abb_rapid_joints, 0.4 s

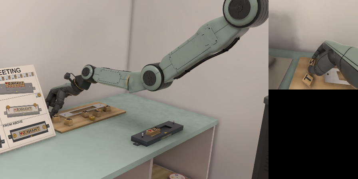R joints -2 42 44 22 -44 12, 862 125 37, 9 49 -87, 98 -18 0, 18, tips 19 31 149, 20 83 150, 8 52 89, -13 48 80. Torso joints 647. Base. Camera -391 1104 585, 60 -75 -26, -76 -64 8
MoveAbsJ [-1.6,41.9,44.5,22.0,-44.5,12.3], vmax, fine, tool0;
g_MoveTo 17.9;
Set_thumb [19.4,30.8,148.6];
Set_index [19.8,83.4,149.6];
Set_middle [8.4,52.2,89.1];
Set_ring [-13.3,48.3,79.8];
Set_torso [647.0];
Set_base [0.0,0.0,0.0];

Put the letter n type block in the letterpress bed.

MoveAbsJ [-1.7,42.1,43.8,22.1,-43.9,12.2], vmax, fine, tool0;
g_MoveTo 10.4;
Set_thumb [19.4,35.9,148.6];
Set_index [20.0,79.2,149.7];
Set_middle [8.3,52.2,89.2];
Set_ring [-13.2,48.3,79.8];
Set_base [0.1,0.0,0.0];
